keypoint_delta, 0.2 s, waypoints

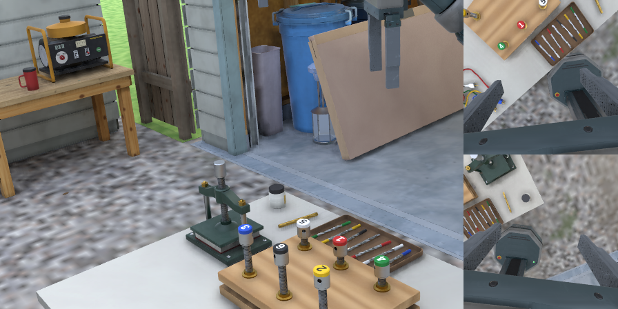R 56 234 1712, 0 100 0, -2 0 100, 128. L 273 341 1253, 0 100 0, -2 0 100, 128. Camera 1580, -4 36 93, 100 10 0

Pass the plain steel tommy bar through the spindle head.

R501493499499499500499499500 L499499500
